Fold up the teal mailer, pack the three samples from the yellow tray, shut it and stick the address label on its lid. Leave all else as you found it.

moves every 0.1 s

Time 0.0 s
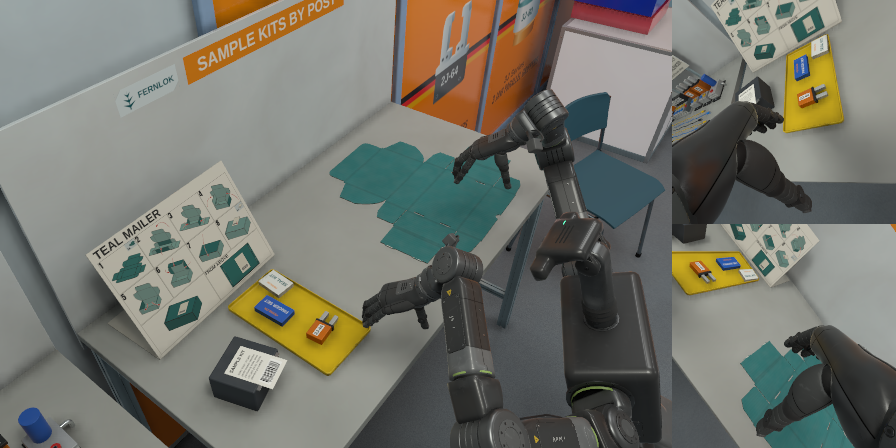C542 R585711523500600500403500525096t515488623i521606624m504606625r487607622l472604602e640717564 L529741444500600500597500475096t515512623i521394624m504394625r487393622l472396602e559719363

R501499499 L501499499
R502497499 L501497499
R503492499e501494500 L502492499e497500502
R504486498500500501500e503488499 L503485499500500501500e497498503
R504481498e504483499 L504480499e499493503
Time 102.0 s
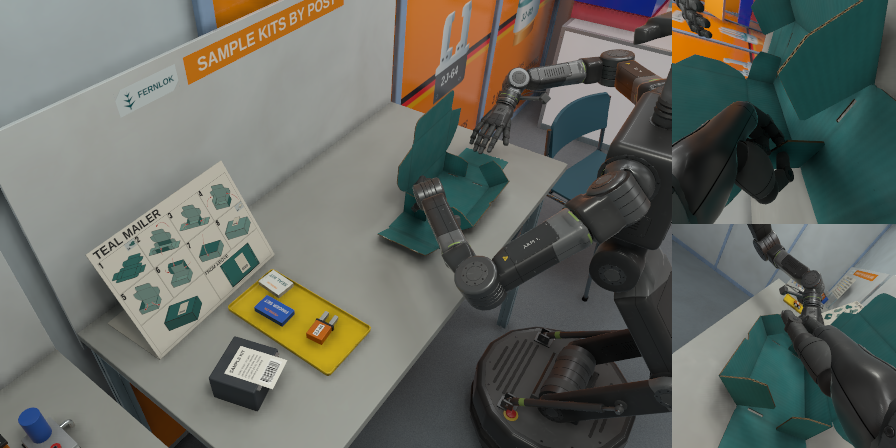C542 R617750612485594469447465423028t557603575i526642599m504649606r483635607l458612595e710706654 L556771574461584538440508421000t516462605i519449608m506455563r490457556l478458551e576735463

Rm500504496r500509491l503509493
R505507498499500500500l502506495
R513519495497501501500l500504495
R520529493495502503500t500500499
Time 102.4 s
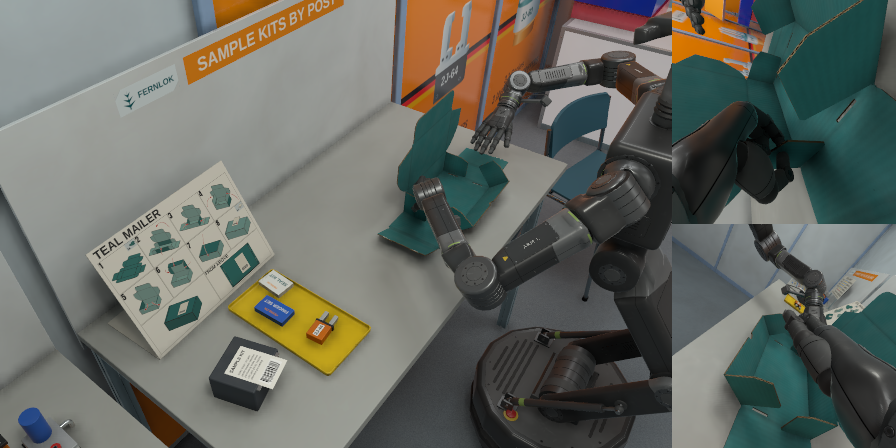C542 R619753611484593467446464424030t555604575i527644596m504653602r483644598l461622586e712707654 L556771574462584538440509421000t516462605i519449608m506455563r490457556l478458551e576735463

R522532492494502504500
R523532492494502503500
R522532492495502503500
R514531495496501502500e511512496
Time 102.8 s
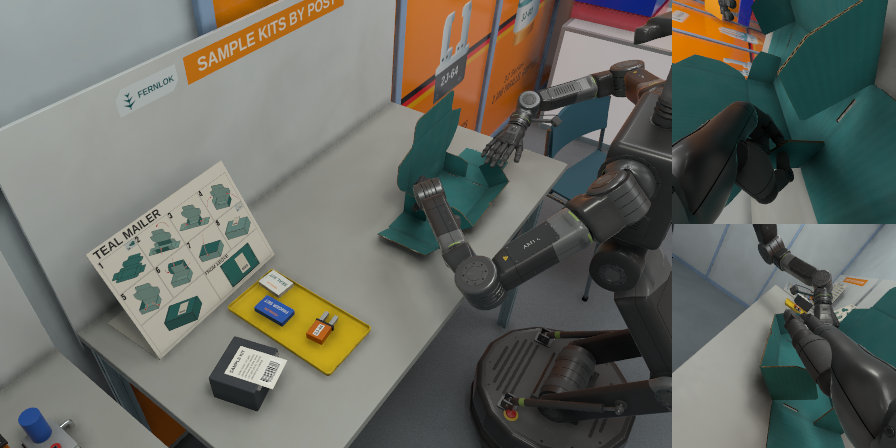C542 R627766607478589461446455428030t555604574i527644596m504653602r483644598l460622585e722714652 L556771574461584538440508421000t516462605i519449608m506455563r490457556l478458551e576735463

R500529499e496512497
R486523504499500500500e484513498
R479517507t500501500e479512498
R475511509
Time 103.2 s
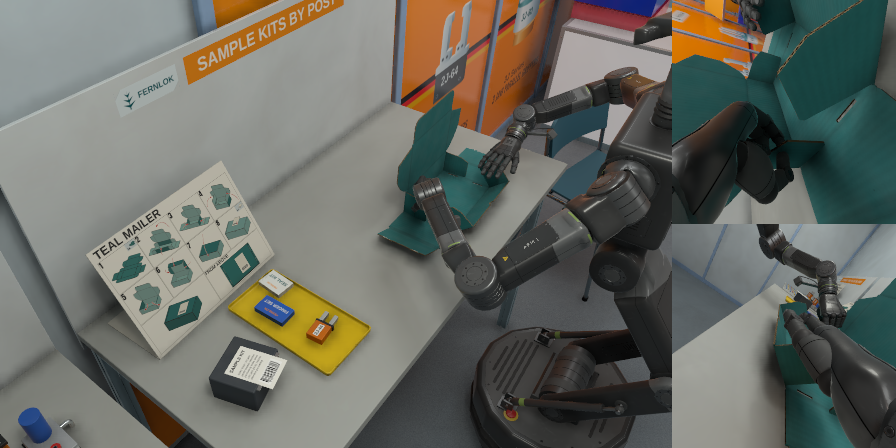C542 R624776609477588459446453430030t556604574i527644596m505653602r483644598l460622585e717719651 L556771574461584538440508421000t516462605i519449608m506455563r490457556l478458551e576735463

R473510510
R473511510
R475512509t501499500
R477513508
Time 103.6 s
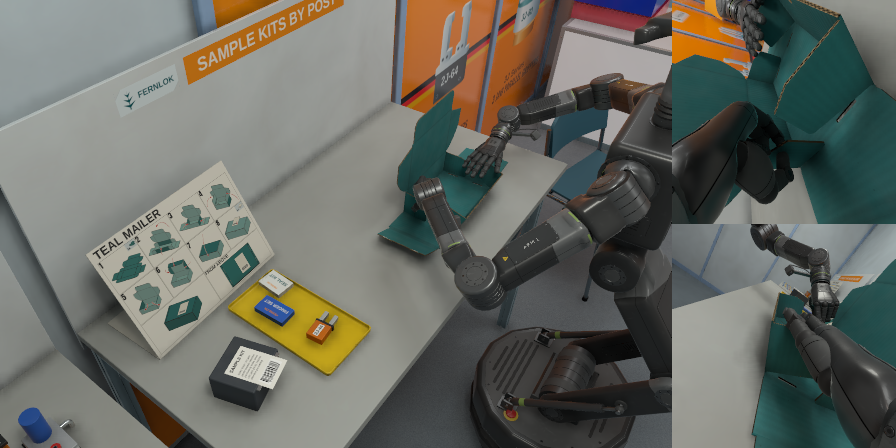C542 R614779613477588458447452430029t557605572i527644596m504654601r483644598l460622585e707723649 L556771574461584538440508421000t516462605i519449608m506455563r490457556l478458551e576735464

R478514509t498499502m500499501
R482514508500500497500t499499503i500499501
R489512505497500492500t498498506
R496513501495501489500t498497507
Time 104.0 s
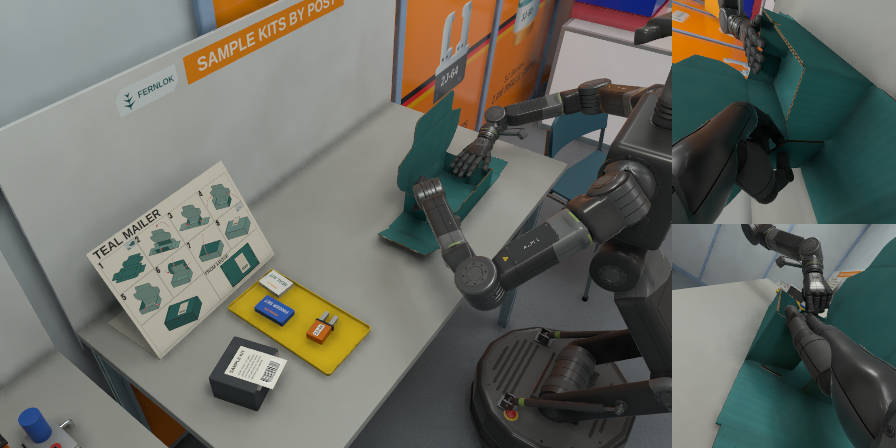C542 R607781616481587454445452432028t557605570i527643597m504653602r483644598l460623584e697726647 L556771574461584538440509421000t516462605i519449608m506455563r490457556l478458551e576735464

R502514498495501488500t497497507l500501500
R504517498497501490500t495499505l498500500
R503518499498500492500t497499504l498498502
Rt497500503l497496505
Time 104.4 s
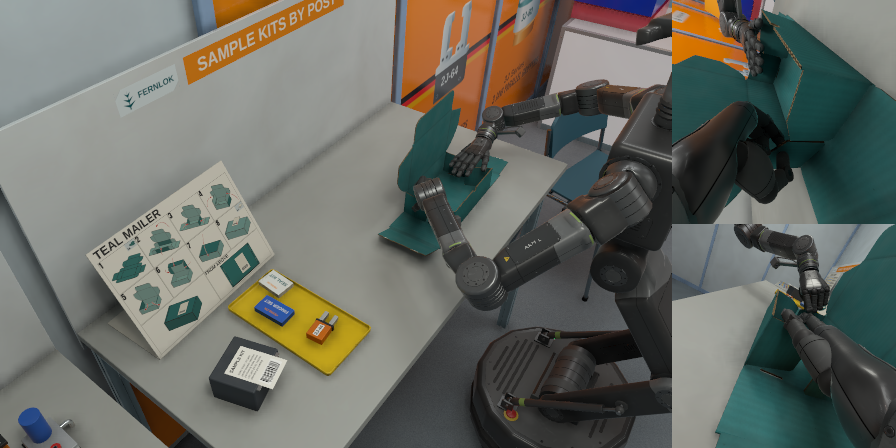C542 R607781616485586451442452434030t557603575i527643597m504653602r483644598l461627580e696726647 L557771574461584538440508421000t516462605i519448608m506455563r490457556l478458551e576735464

Rt496500503
Rt494501503l497496506
L498501501500500500500
Rl498494507
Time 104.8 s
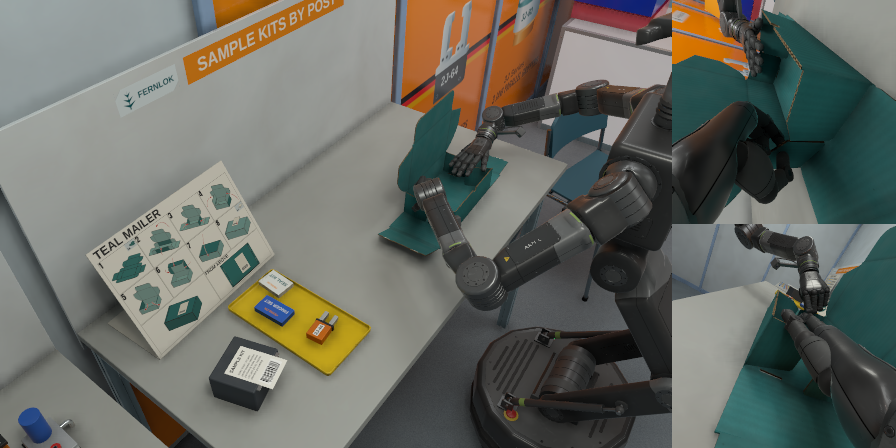C542 R607780616484586451443452434030t557603575i527643597m504653602r483644598l460627580e696726647 L557771574461584538440508421000t516462605i519448608m506455563r490457556l478458551e576735464

R503519500498500491500t497500502l498493508
R503519500t497499503l498493508
Rt497499502l498493508 Lt505481488i505518486
Rt497500502 Lt502492496i502508495
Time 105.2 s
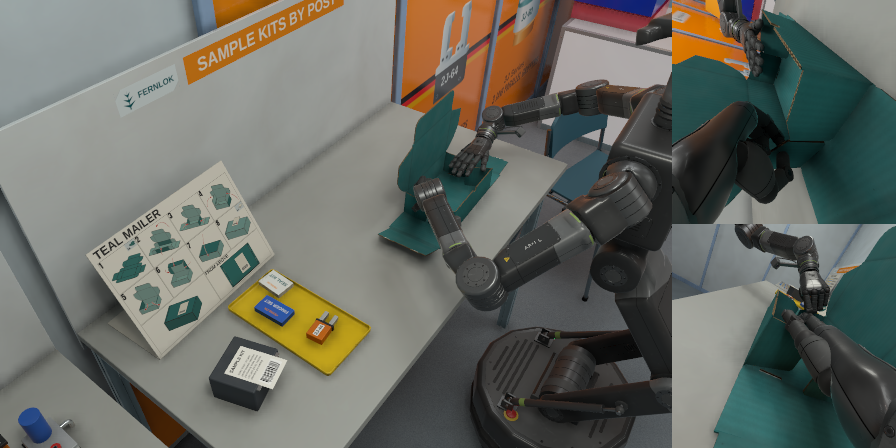C542 R607780616484586451443452433030t556603576i527643597m504653602r483644598l460624584e696726647 L557771574461584539440509421000t516462605i519448608m506455563r490457556l478458551e576735464

Rt496501502l498493507 Lt500501500i500500501
Rt496501501 Li500499500
Lt500502500i500498500
Rl498495505 Lt500503500i500497500
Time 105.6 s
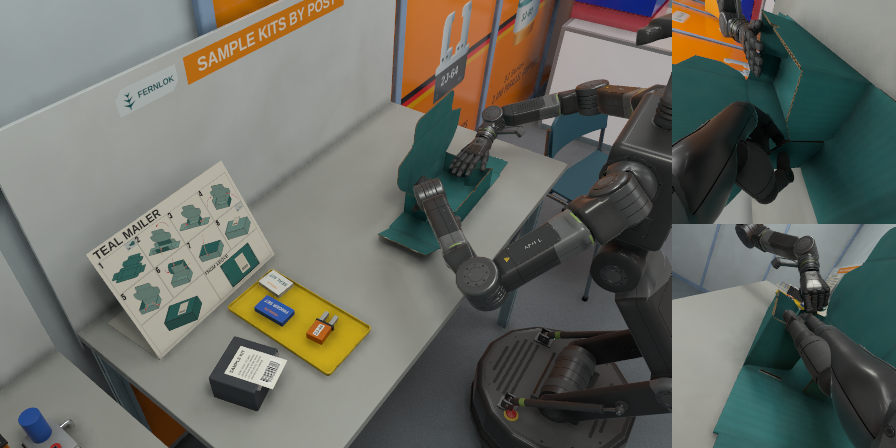C542 R607780616484586452443452433029t554604575i527643597m504653602r483644598l461621587e696726647 L557771574461584539440508421000t516463605i519447609m506455563r490457556l478458551e576735464

Rl497496504 Lt500505500i499495500m500500501
Rt498500501l497497504 Lt500509501i498487499m500501505r500501502l500500503
Rl498496504 Lt501507502i498490499m500502507r500502506l501502505
Rl498496504 Lt501503501i499493499m500502508r500502504l501502506
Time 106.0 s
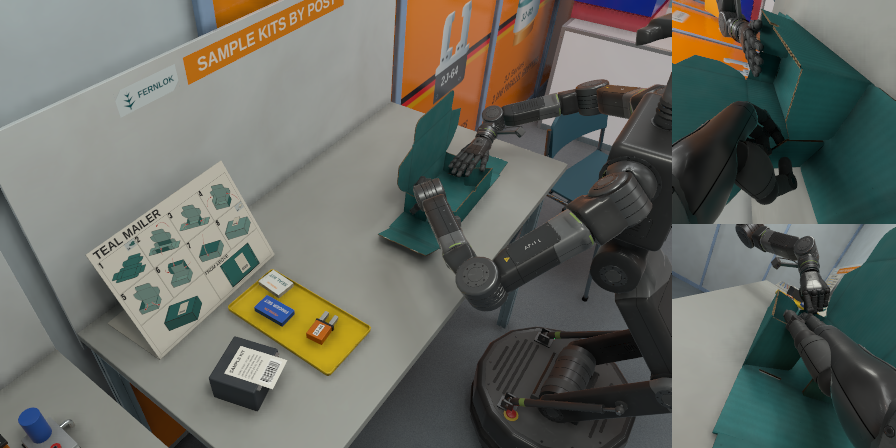C542 R606780616484586452443452433029t554604575i527643597m504653602r483644598l460623585e696726647 L557771574461584539440508421010t516471606i518436608m506456567r490458558l478459554e576735464

Rl498495505 Lt502501500i500498500m500500506r500502506l500501503
Rt499500501 L500498503499500499500t500506500i499494500m500499506r500501505l500500502
L502494504498501499500t500511502i499488500m500498506l500500502
Rt499500501l498496504 L506492502496501495500t498511502m500499505
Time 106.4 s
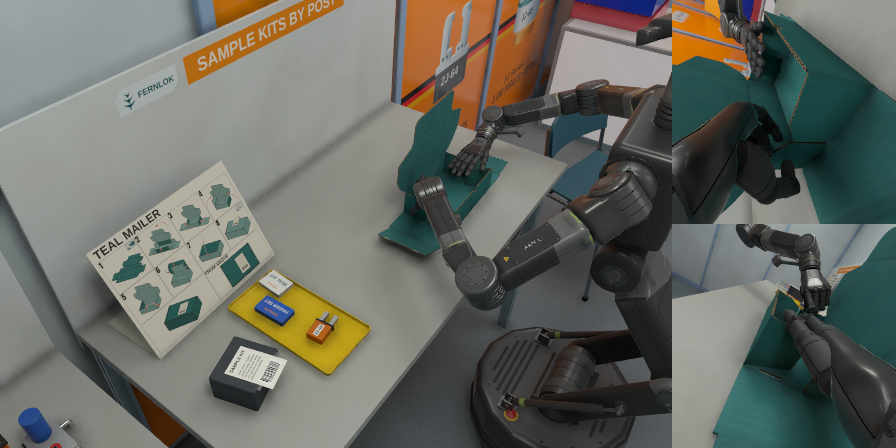C542 R606780616484586452443452433029t555604575i527643597m504653602r483644598l460623585e696726647 L557770574462584538439508421019t517477607i517430608m506456574r490460565l478460558e576735464

L508491497494501491500t498507500i499493500m500500501r500500501
Rt499500501 L509492494492501488500t499503499l500501501
Rt498500501 L509493493492501488500
Rl499496504 L517500490494500491500m500500499l501501501
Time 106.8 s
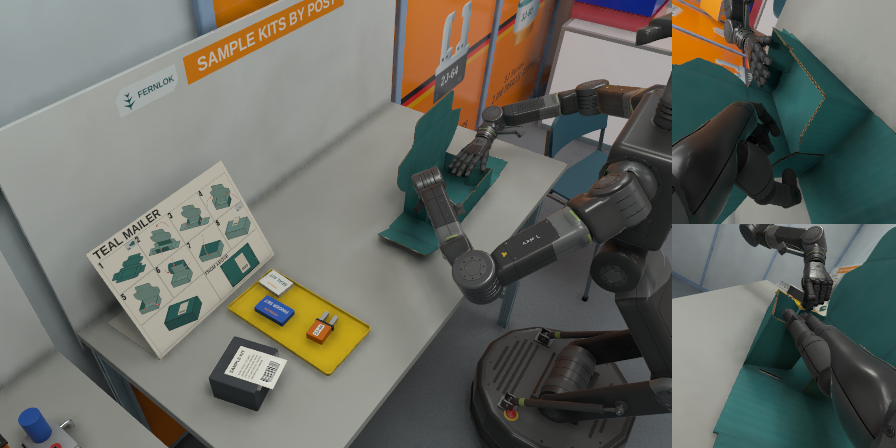C542 R606780616484586452443452433029t556604574i527643597m504653602r483644598l460622585e696726647 L562766571474592529439508421029t515484607i516423608m506456575r490460566l478461559e574732466

Rt498500501 L527508485
L529512497
Rl498496505 L524508517
Rt499499501 L512500520
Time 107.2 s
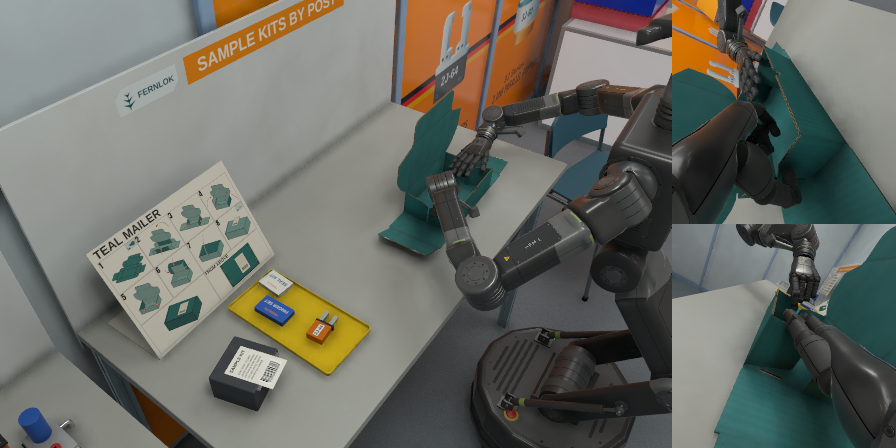C542 R607780616484586452443452433029t555604574i527643597m504653602r483644598l460623585e696726647 L573770570477594527440508421029t515484607i516423608m506456574r490460566l479461560e575734464

Rl498496505 L499492506
Rl498496505 L482489494
L468492492
Rt498500502l499495506 L459502501
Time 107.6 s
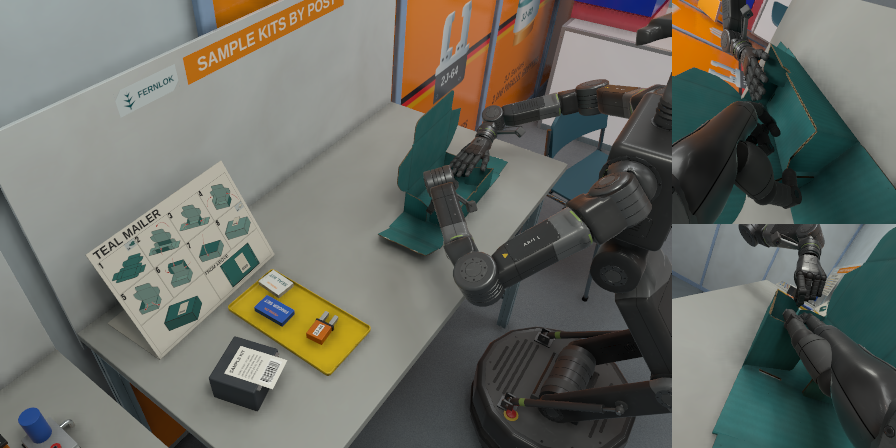C542 R606780616484586452443452433030t556603574i527643597m504653602r483644598l460624584e696726647 L568766570477594527440508421029t516484607i516423608m506456574r490460566l479461560e574732465

Rl499493507 L459512513
Rl499493507 L477513521
Rt498500501 L496507523
Rt498500501l498497503 L510502523
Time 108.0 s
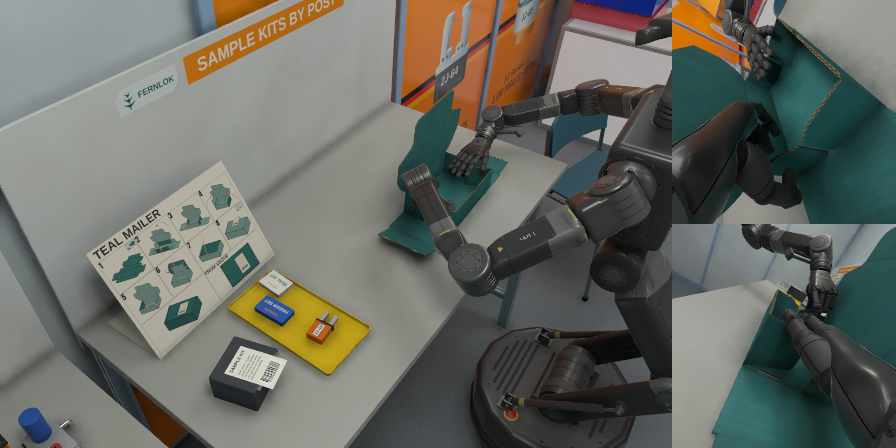C542 R606780616484586452443452433029t556604574i527643597m504653602r483644598l461621587e696726647 L559770576478594527440509421029t516484607i516423608m506456574r490460566l479461560e573733473

Rt497500501l498498502 L512501521
L506495511
Rl498498503 L499487500
Rt497501502 L492472491500500499500
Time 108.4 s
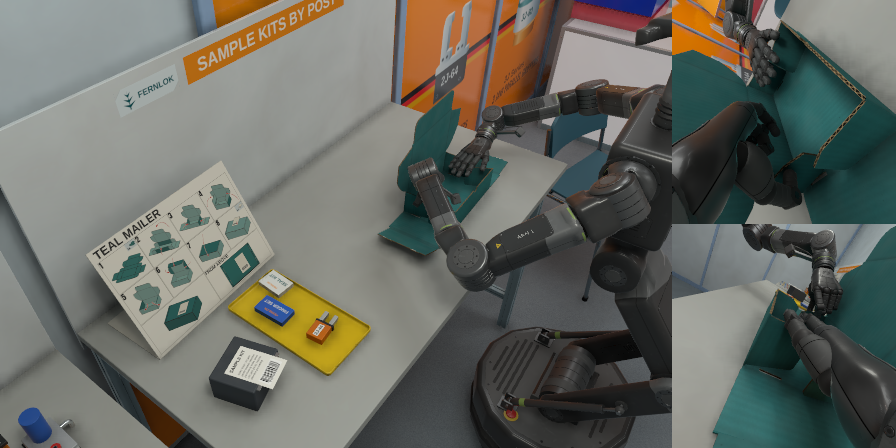C542 R606780616484586452443452433029t555604574i527643597m504653602r483644598l460623584e696726647 L562767580477594527440508421030t516484607i516423608m506456574r490460566l479461560e573733476

Rt498500502l498496504 L489461487499500497500e490479492
Rt499500502l498496504 L486465479497500495500
L483478468495500492500
Rt499499501l498496504 L479492459494500490500
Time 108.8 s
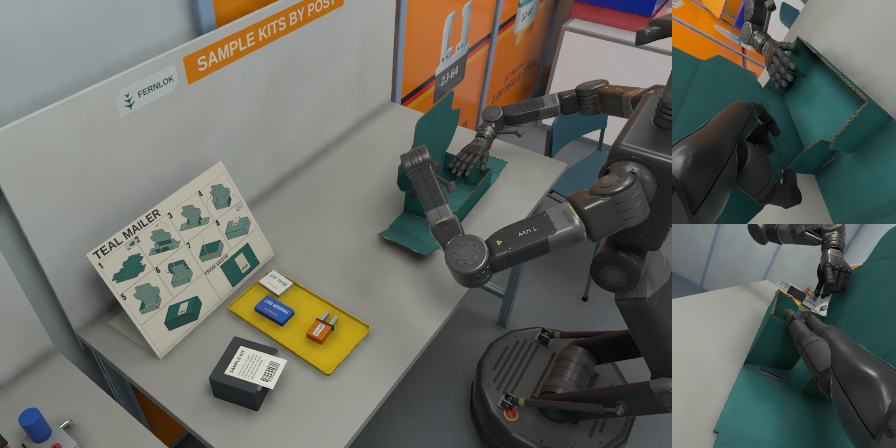C542 R607780616484586452443452433029t555604574i527643597m504653602r483644598l460624584e696726647 L557754571483596524440509420030t516484607i516423608m506456574r490460566l479461560e570726471

Rt499499501l498495505 L478501456494501490500
L479506455494501490500
Rt498500502l498495505 L479508455494500490500
Rt499500502l498495505 L480513457494500490500
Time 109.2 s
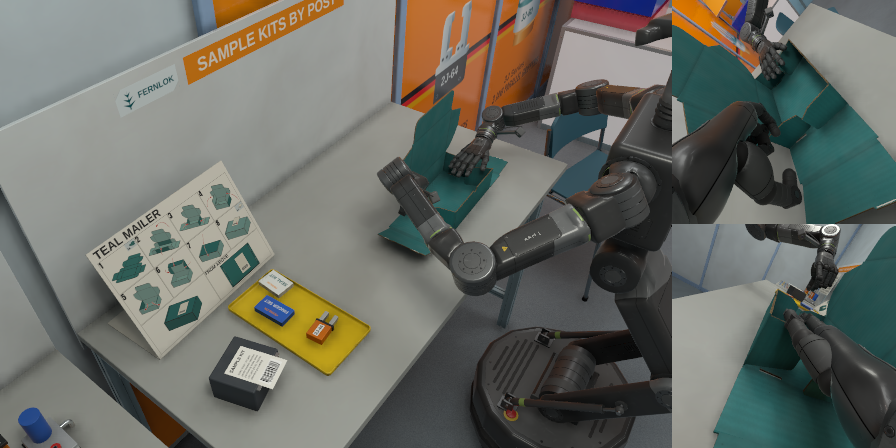C542 R607780616484586452443452433029t555604574i527643597m504653602r483644598l460622585e696726647 L548755553496599516441510420030t516484607i516423608m506456574r490460566l479461560e570723463

Rt498500502l498495506 L481519460494500491500
Rt498499502 L486531471495500493500
Rt499499502 L491541485497500495500e504508500
Rt499499502l498496504 L496543496
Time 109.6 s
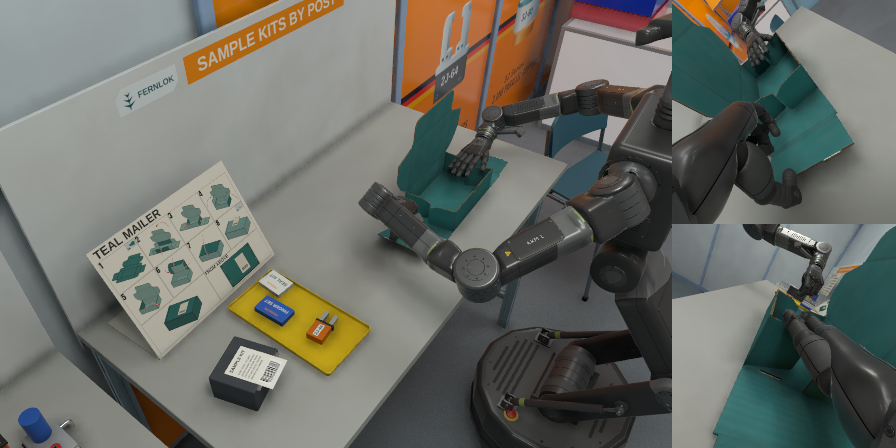C542 R606780616484586452443452433029t555604575i527643597m504653602r483644598l460622586e696726647 L543767540506599509442511419030t516484607i516423608m506456574r490460566l479461560e572725460

Rt498500501 L498536501
L499523502
L499510502
Rt497500502
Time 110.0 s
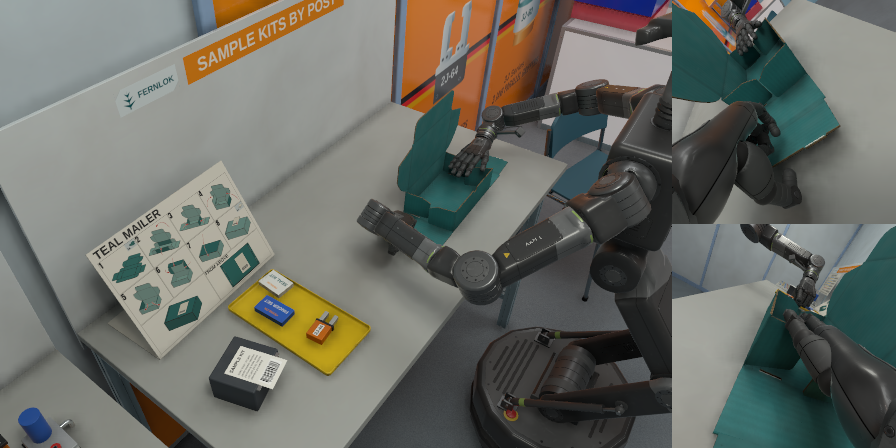C542 R606780616484586452443452433029t555604574i527643597m504653602r483644598l460622585e696726647 L543777539507599509442511419030t516484607i516423608m506456574r490460566l479461560e573728462

Rt498500502
hold
hold
Rt497500501
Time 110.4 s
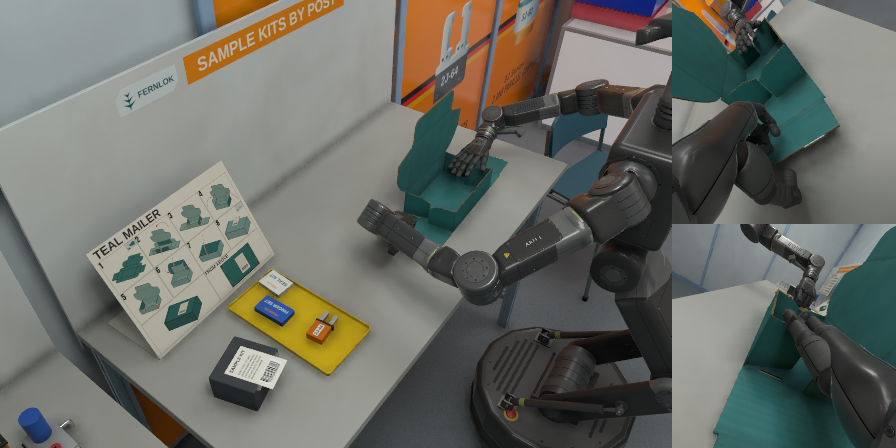C542 R606780616484586452443452433029t555604575i527643597m504653602r483644598l460622585e696726647 L543777539506599509442511419030t516484607i516423608m506456574r490460566l479461560e573728462

L498500503
L498500504
hold
hold
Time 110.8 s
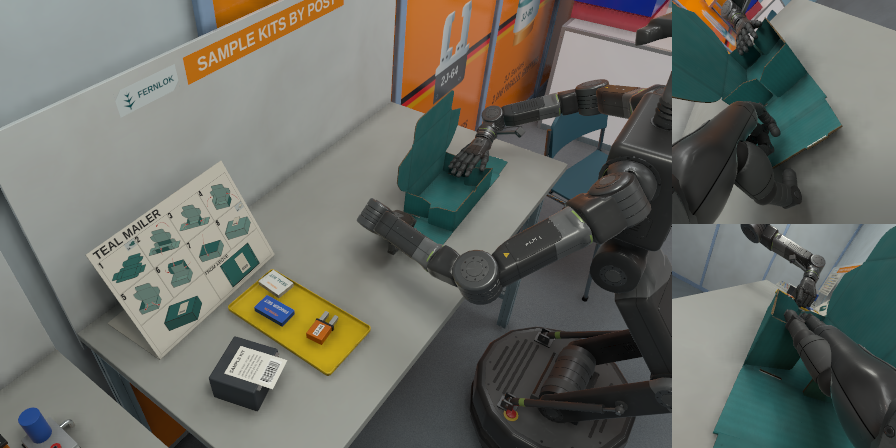C542 R606780616484586452443452433029t554604574i527643597m504653602r483644598l460622585e696726647 L542777540506599509442511419030t516484607i516423608m506456574r490460566l479461560e573728462

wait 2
L499498502
Rt498500502 L499480502501500503500
L499461502502500505500
L501450502503500506500
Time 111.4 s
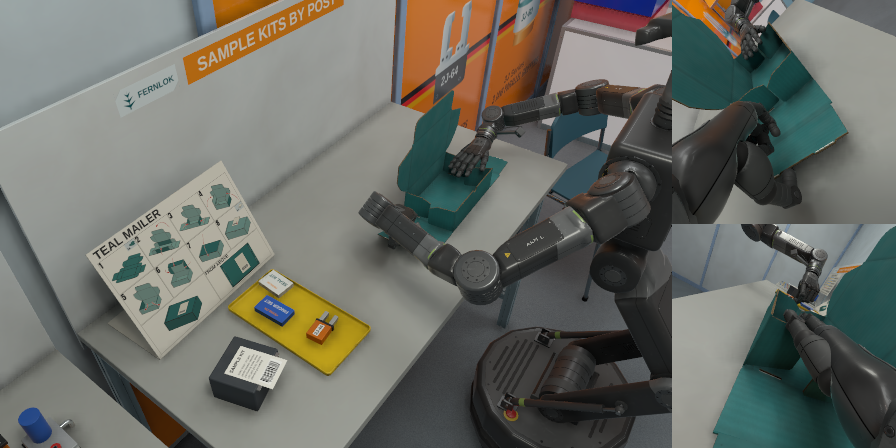C542 R606780616484586452443452433029t554604574i527643597m504653602r483644598l460622585e696726647 L542769540503599511442510419030t516484607i516423608m506456574r490460566l479461560e573726460

Rt497500501 L504451505504500506500
Rl498496505 L513460515504500506500e498487491
L523472527503500506500e498492497
Rt497500501l498496505 L530489534503500506500
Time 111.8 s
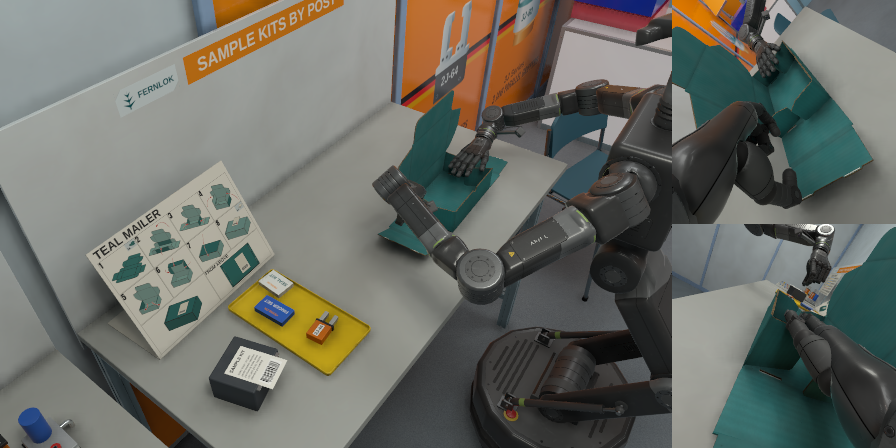C542 R606780616484586452443452433029t553604574i527643597m504653602r483644598l460624584e696726647 L548752545494599516441509420030t516484607i516423608m506456574r490460566l479461560e572721456

Rt498500501 L534501538504500506500
Rl499494506 L536508539504500506500
Rl499493507 L534511538504500506500
Rl499494506 L528520532504500506500
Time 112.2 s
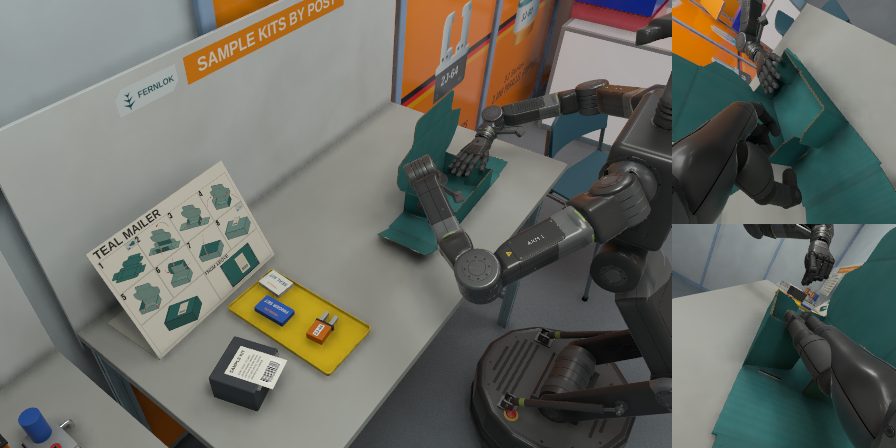C542 R606780616484586452443453433029t553604574i527643597m504653602r483644598l460622586e696726647 L563754559485596522440509420030t516484607i516423608m506456574r490460566l479461560e572725460

Rl498497503 L521531524503500506500
L512535514503500505500
Rl498498503 L505533507503501504500
L501522504
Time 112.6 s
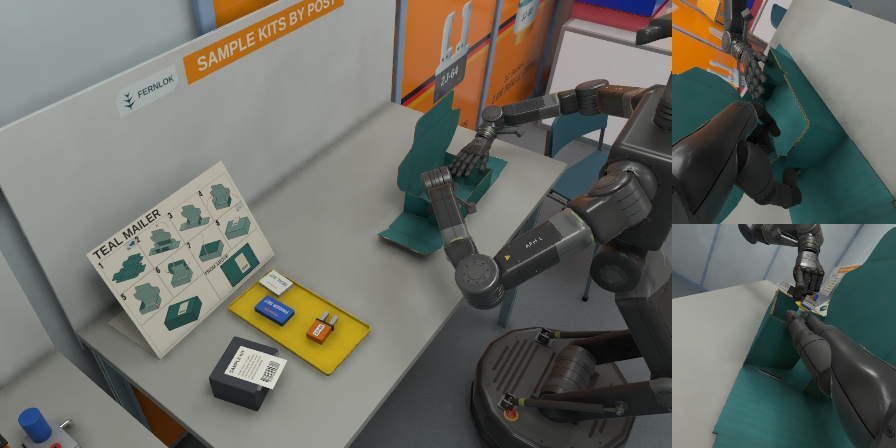C542 R606780616484586452443453433029t553605574i527643597m504653602r483644598l460623585e696726647 L569766565478594526439508421030t516484607i516423608m506456574r490460566l479461560e575731461

Rl498497504 L502512507501500501500
Rl498497503 L508506518
Rl498496504 L514504526
Rl498496505 L509497518
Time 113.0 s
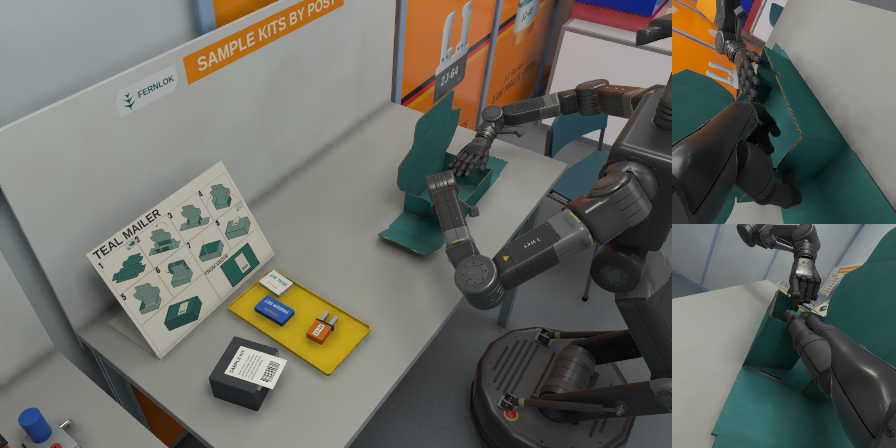C542 R606780616484587452443453433029t553604575i527643597m504653602r483644598l460624584e696726647 L573770571478594527439508421030t516484607i516423608m506456574r490460566l479461560e575735465

Rl499495505 L499488502499500500500
Rl498496504 L491473491499500499500e493483493
L488462487498500497500
Rt498500501 L480466481497500494500
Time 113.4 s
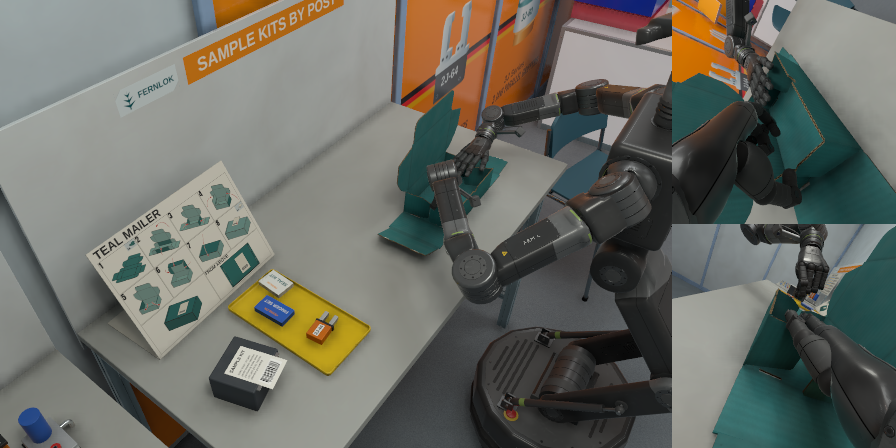C542 R606780616484586452443453433028t553605574i527643597m504653602r483644598l460623585e696726647 L571760569479594526439508421030t516484607i516423608m506456574r490460566l479461560e573729464

L472478474495500491500
L465492468494500490500
Rl499496504 L463500465494500490500
L462505464494500491500
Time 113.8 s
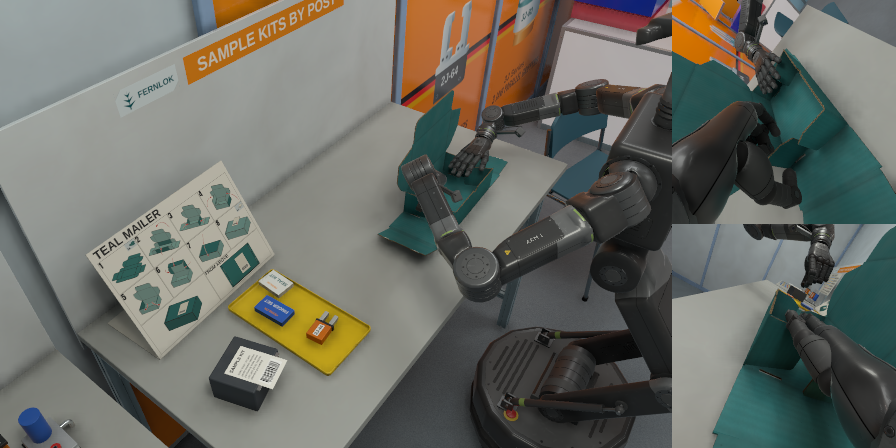C542 R606780616484586452443453433028t553605574i527643597m504653602r483644598l460623585e696726647 L559755557490598519441509420030t516484607i516423608m506456574r490460566l479461560e572724460

L463506465494500491500
Rl498496505 L465512468494500491500
Rt498499502 L468520471494500491500
L477533480495500493500
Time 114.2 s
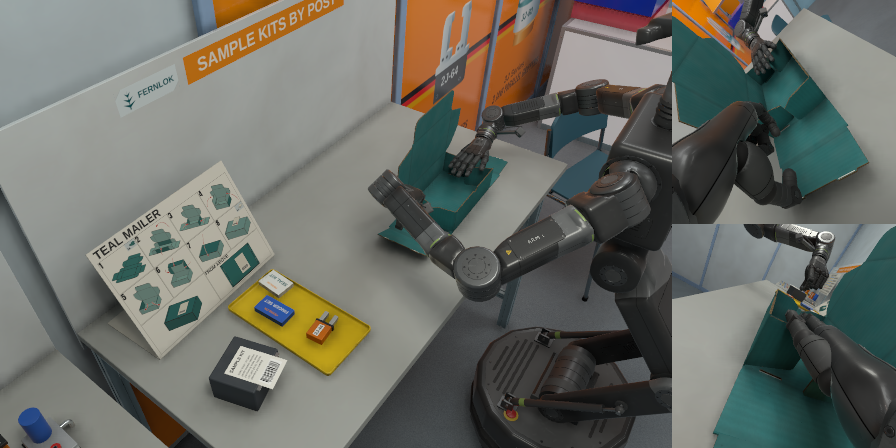C542 R606780616484586452443452433028t552605574i527643597m504653602r483644598l460624584e696726647 L545760543502599511442510419030t516484607i516423608m506456574r490460566l479461560e571723460

Rt499499502l498496505 L487542490497500496500
Rt500499502l498496504 L496542498
L498533501e503509502
Rt500500501l498495505 L499519502
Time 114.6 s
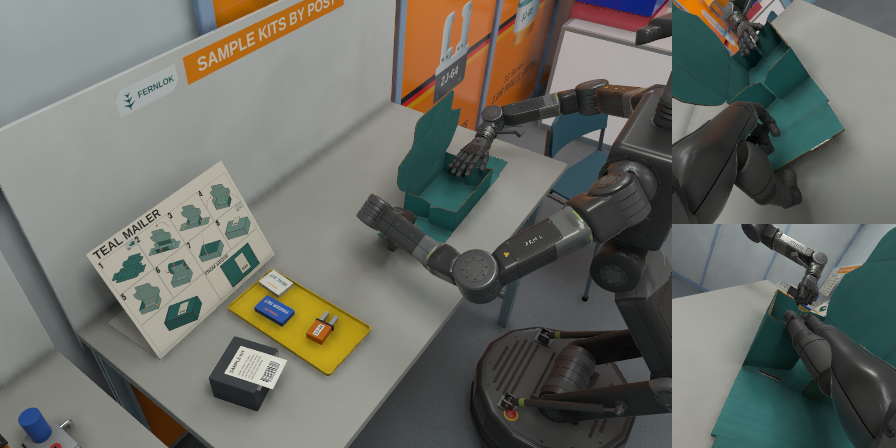C542 R606780616484586452443452433029t554604575i527643597m504653602r483644598l460623585e696726647 L542775540506599508442510419030t516484607i516423608m506456574r490460566l479461560e573728462

Rl498496504 L499508502
Rl498496503
Rt495501501
Rt496501500
Rl498497502 L499505503
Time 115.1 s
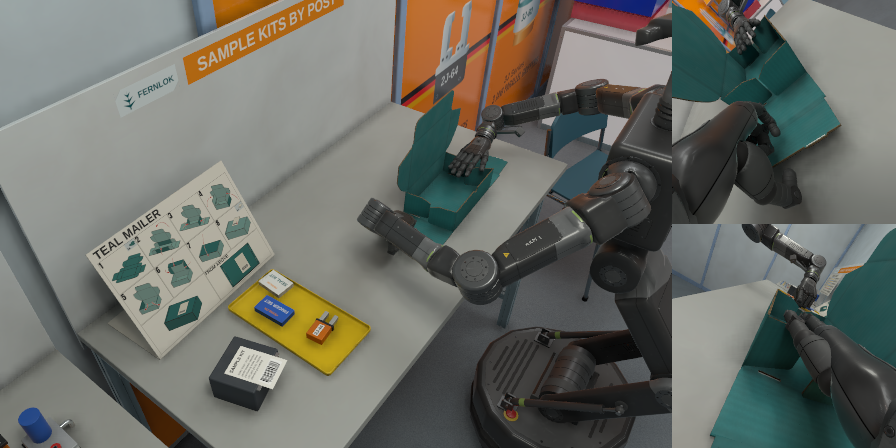C542 R606780616484587453443453432029t553604575i527643597m504653602r483644598l460622587e696726647 L542777540506599508442510419030t516484607i516423608m506456574r490460566l479461560e573728462

Rl498497501 L500514505
Rl498498500 L504516511
Rl498499499 L510510520500500499500
Rl498500498 L511497521
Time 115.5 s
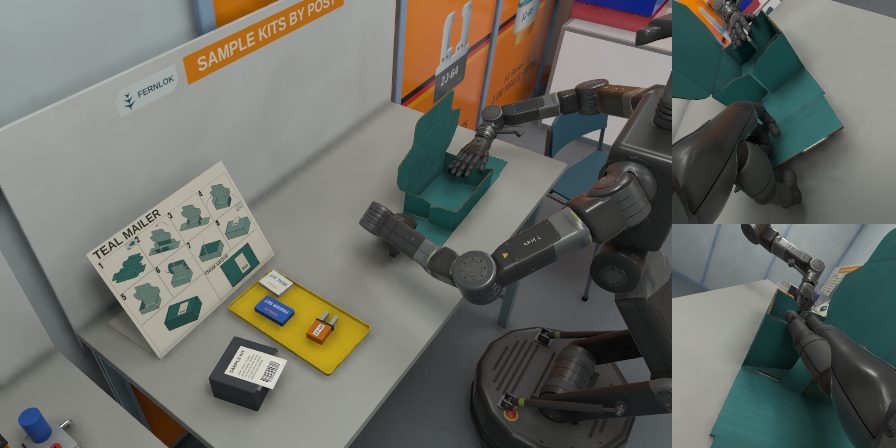C542 R606780616484587453443453432028t553605574i527643597m504653602r483644598l460622587e696726647 L545781543506599508442510419030t516484607i516423608m506456574r490460566l479461560e573731464

Rl498500498 L507486514
Rl498500497 L501481507
Rl497500497 L501481506
Rl498500497 L502483507
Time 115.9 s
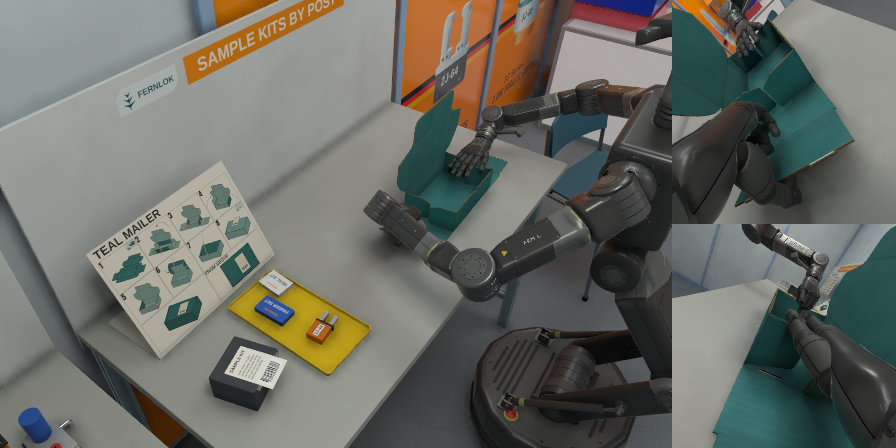C542 R607781616485587452443453433027t552606573i527643597m504653602r483644598l460625581e696726647 L547775547506599508442511419030t516484607i516423608m506456574r490460566l479461560e573729465

Rt499499503l498496502 L502484507
Rl498498503 L503483508t501500500
Rt500498504l498497504 L504481510
Rl498498504 L507479515e495491504
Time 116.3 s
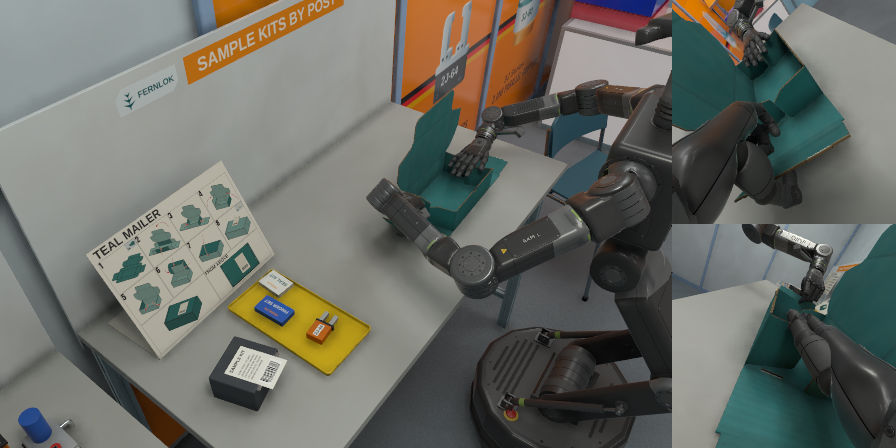C542 R607781616485586451442453434027t551606573i527643597m504653602r483644598l459626579e696726647 L549768549506599508442511419030t516484607i516423608m506456574r490460566l479461560e572727466

Rt500497504l499496506 L510477520
L514478525t500500499
Rl499496506 L516480529
Rl498496506 L518483532
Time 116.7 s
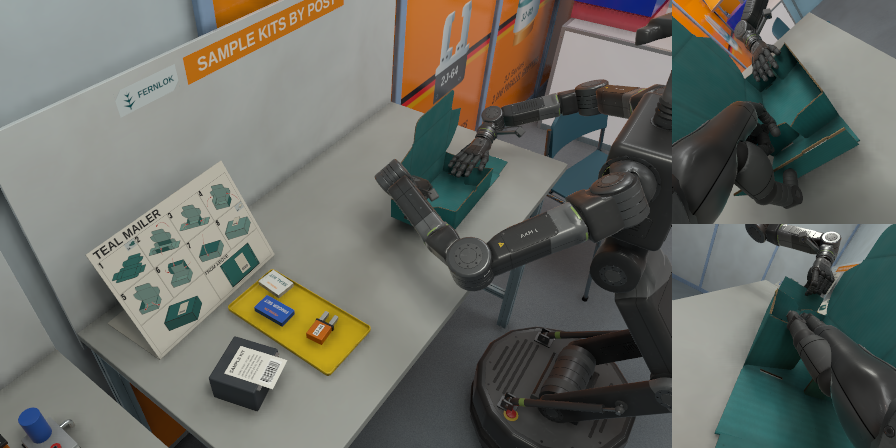C542 R607781616485586451442452434028t550605574i527643597m504653602r483644598l460625581e696726647 L555759558506599508442511419030t517484607i516423608m506456574r490460566l479461560e570725470

L519486533
Rl498495506 L519491533t499499500
Rl498495506 L518495532
Rt501498503l498496505 L507499515
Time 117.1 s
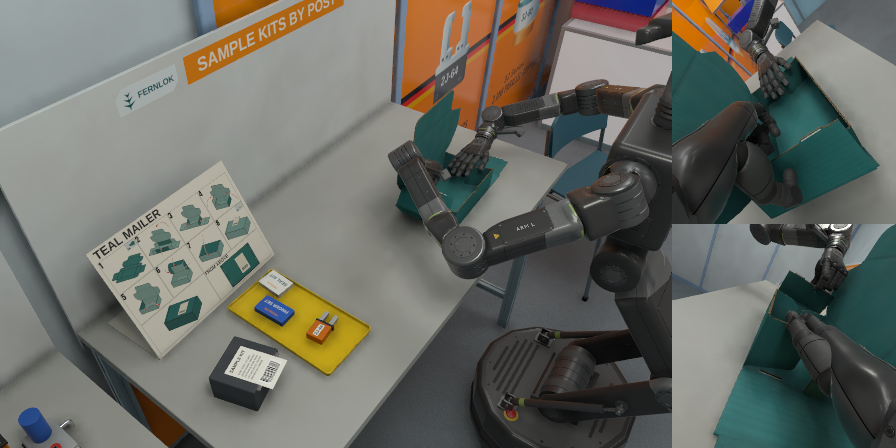C542 R606780616485586451442452434028t551605574i527643597m504653602r483644598l460624583e696726647 L564754570506599508442510419029t516484607i516423608m506456574r490460566l479461560e569725478

L488500486
Rl498496505 L473501464
Rl498494506 L469504457
Rt500499502l499494507 L473502461t499500499e502492474
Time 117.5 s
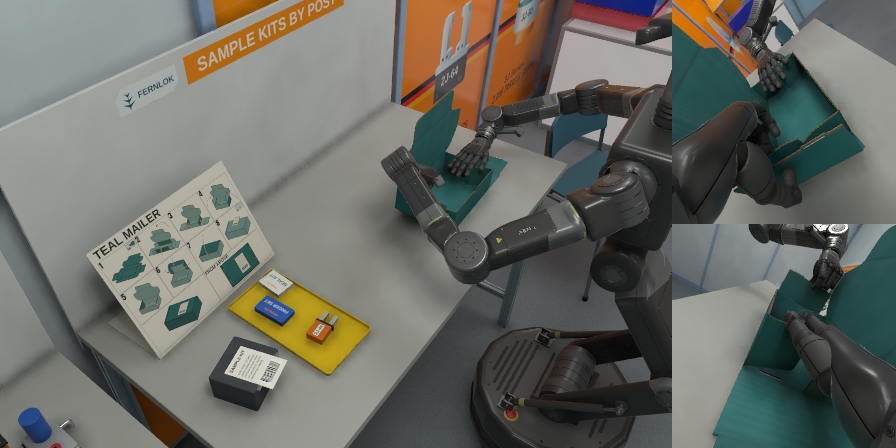C542 R606780616485586452442452433029t552604575i527643597m504653602r483644598l460624583e696726647 L556755560506599509442511419029t516484607i516423608m506456574r490460566l479461560e569724471

L476494466
Rl498495505 L482490476
Rt499499502 L491494490t500501500
L496499499
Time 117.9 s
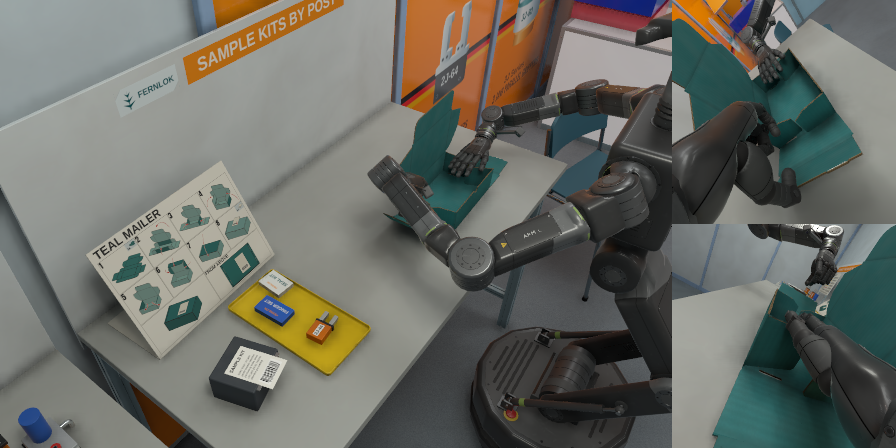C542 R606780616485586452443452433029t552604575i527643597m504653602r483644598l460622586e696726647 L549752549506599509442511419029t515483607i516423608m506456574r490460566l479461560e569721465

Rl498496505 L498500503499500500500
Rl499496505
Rl498496504 L499501502
Rt500500501l498496504 Lt501502504i500497505m500500504r500500501
